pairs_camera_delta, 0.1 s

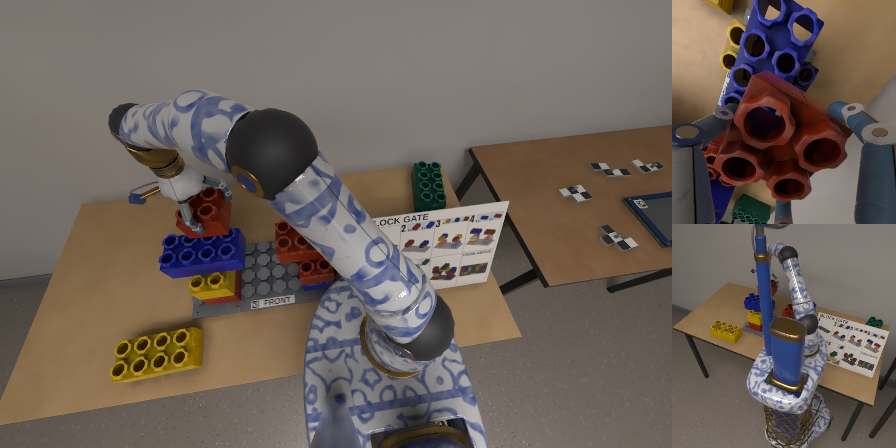R -337 -39 658, 0 50 87, -11 -86 50, 110, tips 0 -61 147, 56 31 147, -56 31 147. Base. Head -8 60. Camera 859, 0 -50 -87

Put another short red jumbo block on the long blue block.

position x=-45 y=+29 z=-20 rotation rx=+0.0 ry=-0.5 rz=-0.9 grip=-15 thumb thumb_x=+0 thumb_y=+12 thumb_z=+0 index index_x=-19 index_y=-10 index_z=+1 middle middle_x=+20 middle_y=-8 middle_z=+0 | base forward=+0 left=+0 turn_left=+0.0
